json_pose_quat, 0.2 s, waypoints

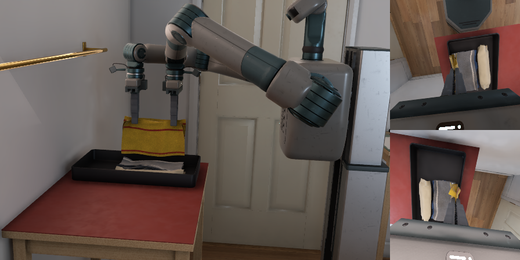R 668 -218 181, 0 0 -100, 1 -100 0, 3. L 517 -219 181, 0 0 -100, -1 100 0, 3. Base. Camera 279 1405 539, 9 -97 -23, -99 -10 3
{"right": {"position": [0.668, -0.218, 0.181], "rotation": [0.000, -1.000, -0.007, 0.001], "gripper": 0.003}, "left": {"position": [0.517, -0.219, 0.181], "rotation": [0.001, 0.007, -1.000, -0.002], "gripper": 0.003}, "base": [0.000, 0.000, 0.000]}

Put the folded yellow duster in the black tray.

{"right": {"position": [0.669, -0.237, 0.157], "rotation": [0.000, -1.000, -0.006, 0.000], "gripper": 0.000}, "left": {"position": [0.517, -0.239, 0.157], "rotation": [-0.002, 0.007, -1.000, -0.002], "gripper": 0.006}, "base": [0.000, 0.000, -0.001]}
